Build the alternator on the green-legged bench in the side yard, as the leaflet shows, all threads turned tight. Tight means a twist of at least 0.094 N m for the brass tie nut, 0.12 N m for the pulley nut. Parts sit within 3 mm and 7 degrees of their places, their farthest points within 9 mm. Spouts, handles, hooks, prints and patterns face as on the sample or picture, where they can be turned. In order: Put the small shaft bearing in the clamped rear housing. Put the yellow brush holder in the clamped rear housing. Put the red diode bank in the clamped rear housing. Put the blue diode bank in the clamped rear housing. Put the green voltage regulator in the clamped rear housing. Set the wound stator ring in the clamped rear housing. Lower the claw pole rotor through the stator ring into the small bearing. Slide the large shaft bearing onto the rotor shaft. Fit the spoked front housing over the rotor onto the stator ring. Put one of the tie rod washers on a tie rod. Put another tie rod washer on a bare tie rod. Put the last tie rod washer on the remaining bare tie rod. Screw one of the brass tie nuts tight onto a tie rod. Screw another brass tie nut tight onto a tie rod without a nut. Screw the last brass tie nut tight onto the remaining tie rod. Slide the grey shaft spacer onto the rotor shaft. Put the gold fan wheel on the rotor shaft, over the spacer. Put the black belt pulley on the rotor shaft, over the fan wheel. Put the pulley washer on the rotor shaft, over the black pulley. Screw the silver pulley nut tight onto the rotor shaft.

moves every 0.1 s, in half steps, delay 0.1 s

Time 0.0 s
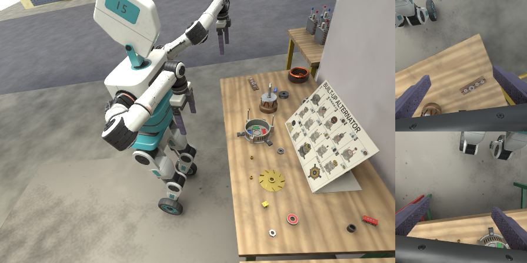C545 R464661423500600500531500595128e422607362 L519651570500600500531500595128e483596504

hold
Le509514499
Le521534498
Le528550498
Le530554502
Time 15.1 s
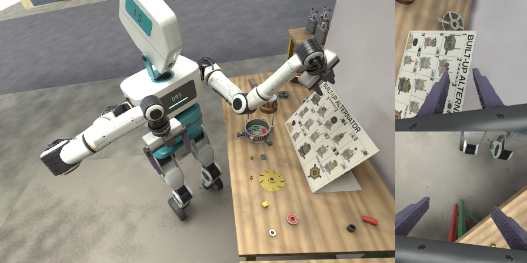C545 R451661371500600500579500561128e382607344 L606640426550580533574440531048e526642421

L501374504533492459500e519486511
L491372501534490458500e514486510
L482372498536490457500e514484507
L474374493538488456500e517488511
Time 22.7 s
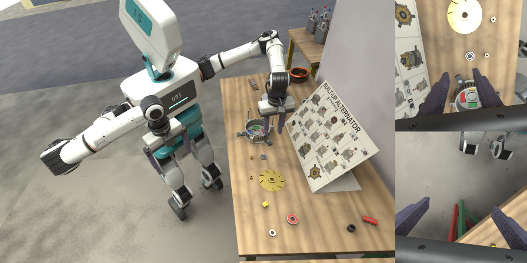C545 R451661371500600500579500561128e382607344 L554682411500600500400500491048e563613485

L482572495498464501500
L479578494500462500500
L479580494499464498500
L482578495499464498500
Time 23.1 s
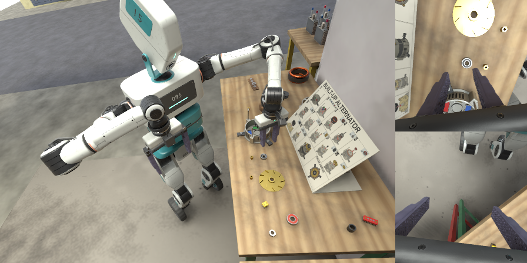C545 R451661371500600500579500561128e382607344 L550697410500600500407500464048e564617483

L482572495500464500500
L486556497500470500500
L492538498498476501500
L496520498
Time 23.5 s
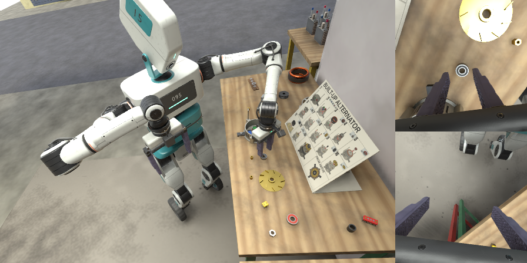C545 R451661371500600500579500561128e382607344 L547711409500600500417501444048e565623479

hold
L500500500500500500500
hold
L500502500
L500516500e499500496
L500532500e500506493
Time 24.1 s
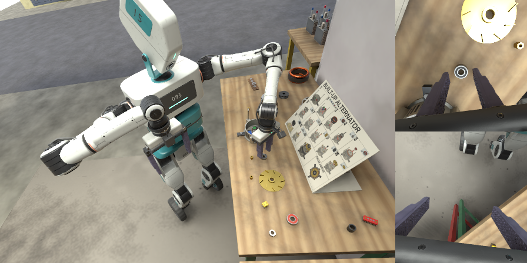C545 R451661371500600500579500561128e382607344 L546713409500600500420500440048e565624478

L500530500
L501520502
L501510502499500498500
hold
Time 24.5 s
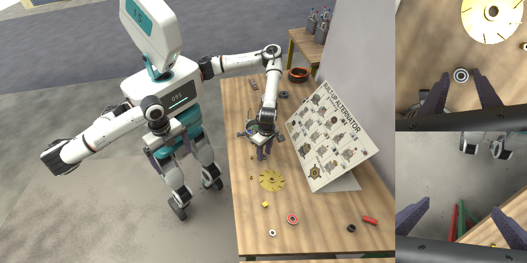C545 R451661371500600500579500561128e382607344 L546719409500600500420500440048e565626477

hold
L499498498500500500460
L499498498500500500460
L500500500500500500460
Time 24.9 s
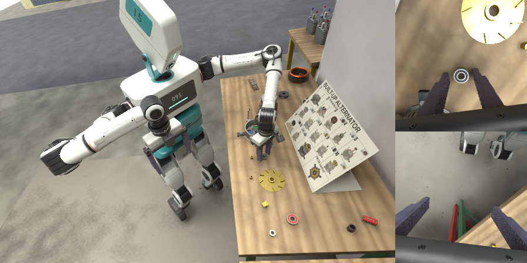C545 R451661371500600500579500561128e382607344 L546720409500600500420500440048e565626477

hold
hold
L500500500
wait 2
L500500500500500500467
